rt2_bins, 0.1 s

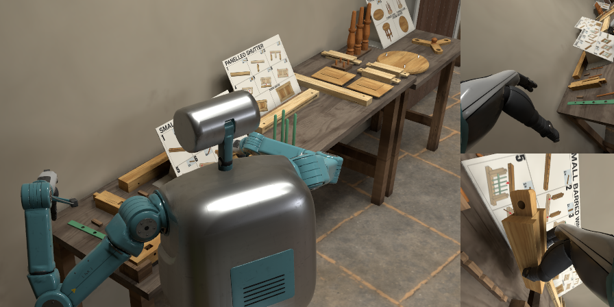R 659 -333 118, 37 -41 -84, 88 45 17, 49, tips 16 14 125, 21 78 125, 4 78 125. L 361 405 352, 41 -11 -91, -87 23 -42, 96, tips 15 12 123, 21 -106 124, 4 -106 125. Base. Camera -1162 591 1387, 77 -37 -52, -44 -90 0

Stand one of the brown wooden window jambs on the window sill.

0 119 142 136 141 126 130 164 128 129 128 128 128 128 128 128 128 128 128 128 128 128 128 0 128 128 128 128 128 128 128 128 128 128 128 128
